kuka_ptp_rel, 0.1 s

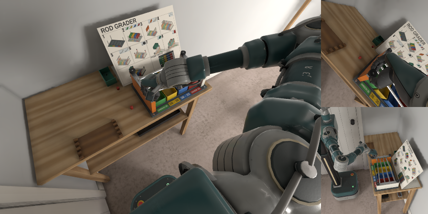R joints 99 75 -121 133 -137 48 -121, 433 -195 132, 0 0 -100, 95 30 0, 20, tips 15 29 124, 24 64 125, 5 64 124, -10 40 60, -21 40 54. Torso joints 705. Base. Head -32 59. Camera 110 -41 631, 44 -27 -85, -53 -85 0

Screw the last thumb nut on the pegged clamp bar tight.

PTP_REL {A1 -2.18, A2 -3.69, A3 1.87, A4 1.09, A5 -2.46, A6 9.82, A7 12.96}
GRIP(5.8)
SET_ring({ring_x 0.1, ring_y 0.8, ring_z -1.3})
SET_little({little_x -0.9, little_y 0.2, little_z -1.3})
